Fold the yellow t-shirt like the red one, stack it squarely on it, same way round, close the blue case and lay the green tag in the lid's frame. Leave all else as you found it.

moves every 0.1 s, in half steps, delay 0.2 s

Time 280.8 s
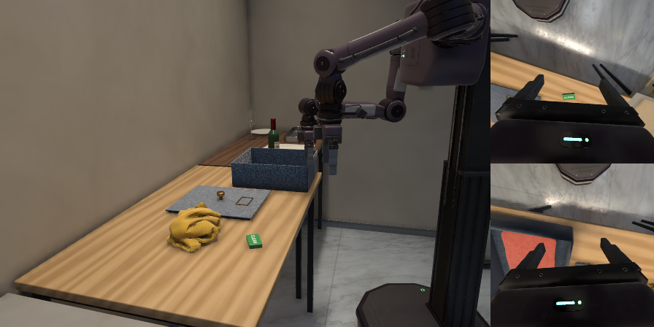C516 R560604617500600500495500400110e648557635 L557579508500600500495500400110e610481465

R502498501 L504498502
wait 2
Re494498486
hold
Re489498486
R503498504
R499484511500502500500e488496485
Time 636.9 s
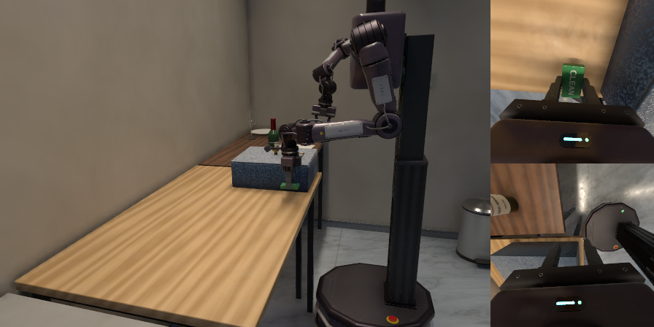C516 R589592704487599505594514470045e628493762 L539624600500600500531500595039e623561576

L501472498500498500500
L501472498500496500500
L503468499500496500500
L502466501500494500500
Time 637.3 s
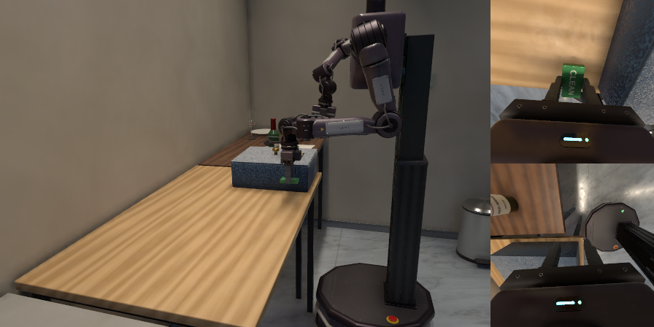C516 R589592704487599505594514470045e628493762 L539618601500600500530500596039e624561580

L501466503500492500500
L503466504500494500500
L503468504500494500500
L504470506500492500500e501498507
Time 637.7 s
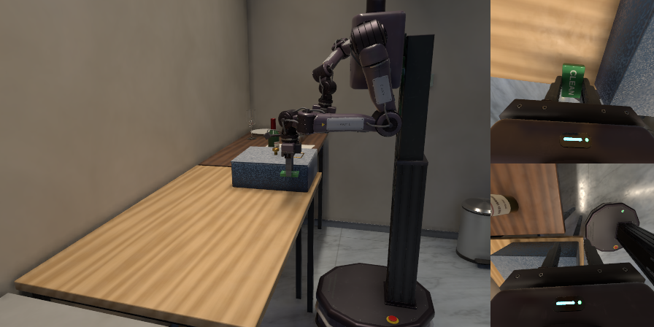C516 R589592704487599505594514470045e628493762 L539610601500600500525500597039e625560585

L504474506500492500500e500500500
L504478506501492498500e500500496
L504482511502486501500e498500495
L505486512500480500500e497502492
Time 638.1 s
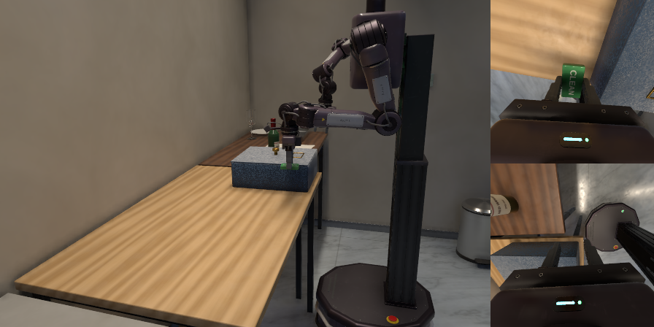C516 R589592704487599505594514470045e628493761 L539604603500600500520500598039e625560585

L507490517500474500500e496502491
L506490523500470500500e494502490
L509492527500470500500
L511492532502470501500
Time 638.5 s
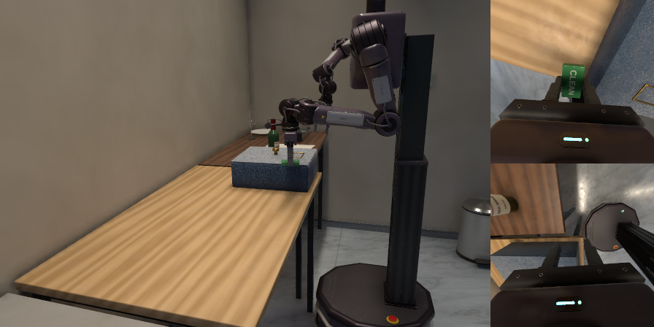C516 R589592704487599505594514470045e628493762 L540601607500600500503500600039e625560583

L513492536502470501500
L512492538500470500500
L514494539501470498500
L513496540501470498500
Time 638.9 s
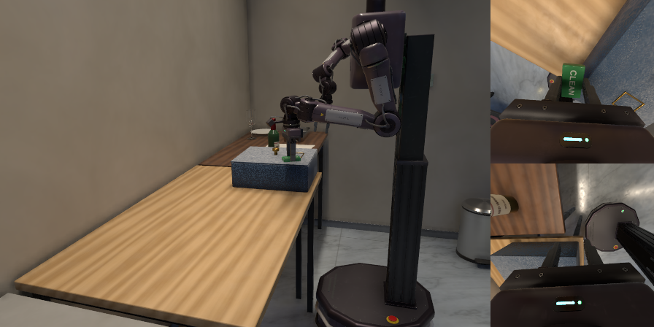C516 R589592704487599505594514470045e628493762 L542600615500600500479500598039e623561580

L513496540500470500500
L512496538500470500500
L513498536502470501500
L511500535502472501500
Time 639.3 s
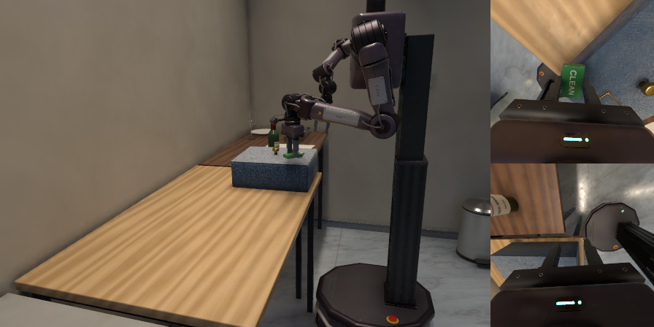C516 R589592704487599505594514470045e628493762 L545599624500600500457500590039e619562577

L511498535500474500500
L512498538500474500500
L512500538501474498500
L511500539503474499500
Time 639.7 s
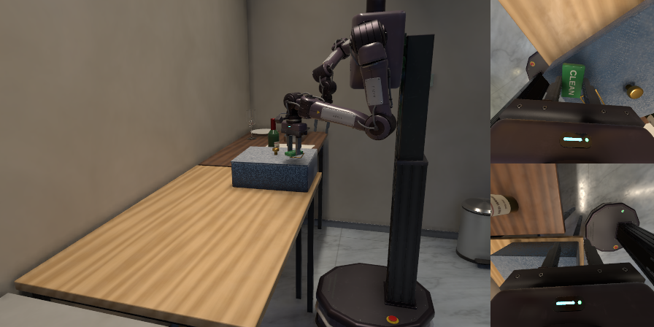C516 R589592704487599505594514470045e628493762 L547599632500600500439500579039e615562576

L514500539502476501500
L513500536500476500500
L511500535500476500500
L511500535500476500500
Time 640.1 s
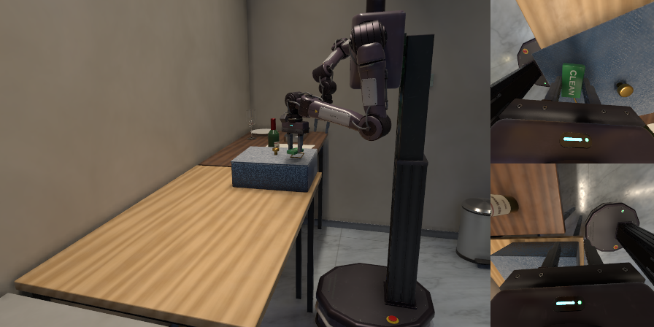C516 R589592704487599505594514470045e628493762 L550599641500600500425500566039e610563577

L511502530502478501500
L511502526503478499500
L509500522500478500500
L506500519500478500500
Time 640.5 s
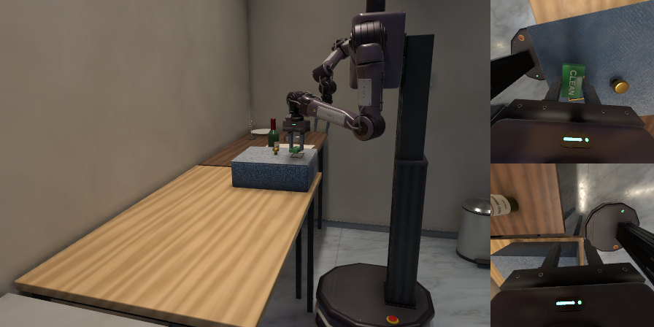C516 R589592704487599505594514470045e628493762 L552600649500600500414500551039e607563579

L506502514500480500500
L505502512502484501500
L504504509502490501500
L505504507
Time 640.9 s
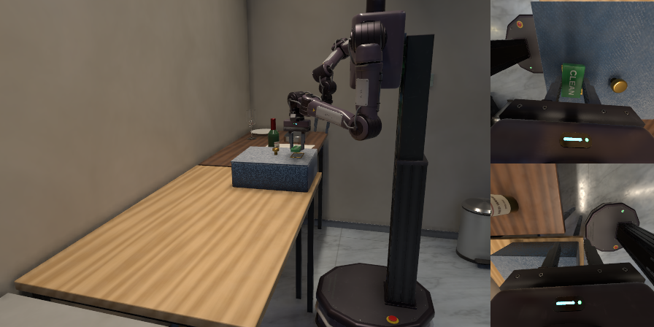C516 R589592704487599505594514470045e628493761 L553600653500600500407500537039e604563580

L504504506500498500500
L504506504500498500500
L503508504500498500500
L504508502500498500500
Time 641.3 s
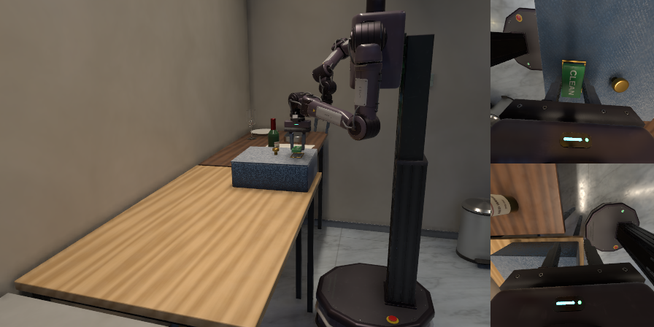C516 R589592704487599505594514470045e628493761 L554601655500600500406500533039e603563581

L502508501
L503508499500498500500
L501504498
hold
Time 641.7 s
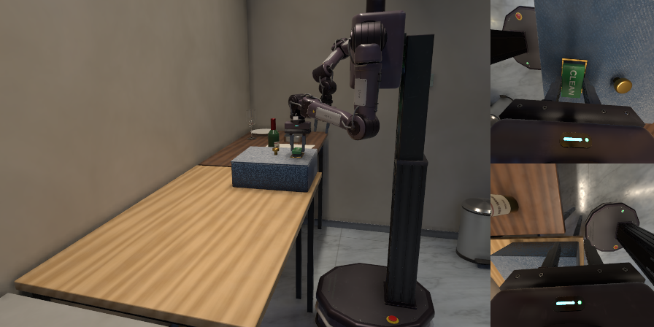C516 R589592704487599505594514470045e628493761 L554604656500600500405500532039e603563581

hold
hold
L501500498
L501502498
L499504497
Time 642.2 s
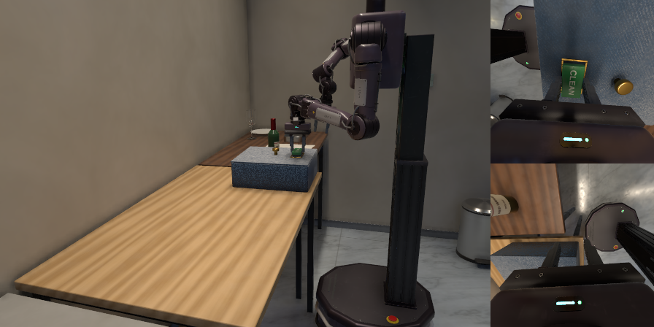C516 R589592704487599505594514470045e628493761 L554604656500600500405500531039e603563581

L499504497
L501504498
L501504498
L501504498
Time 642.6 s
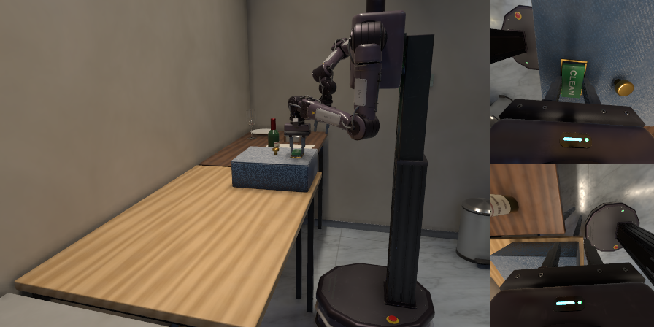C516 R589592704487599505594514470045e628493761 L554605656500600500405500531039e603563581

L502504496
L502504496
L501504498
L501504498
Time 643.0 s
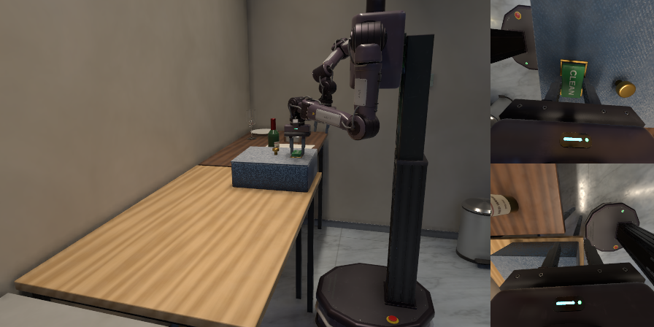C516 R589592704487599505594514470045e628493761 L554606656500600500405500531039e603563581

L501504498
hold
hold
hold
L501502498502500501531
